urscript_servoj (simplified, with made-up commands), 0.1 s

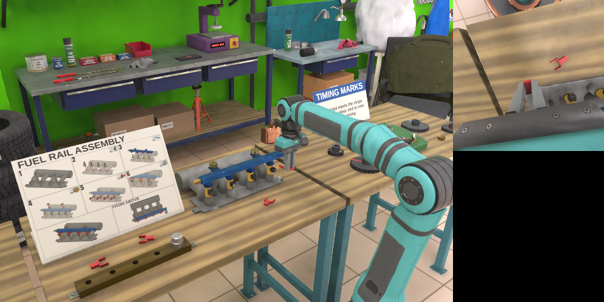R joints 12 -16 110 0 87 -9, 477 -90 118, -1 0 -100, 5 100 0, 13. Base. Camera -399 882 816, 71 -55 -44, -62 -78 -2
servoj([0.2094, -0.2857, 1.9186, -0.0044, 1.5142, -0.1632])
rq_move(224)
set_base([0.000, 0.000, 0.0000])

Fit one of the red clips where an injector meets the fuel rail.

servoj([0.1818, -0.2365, 1.8952, 0.0018, 1.4821, -0.1112])
rq_move(255)
set_base([0.000, 0.000, -0.0001])
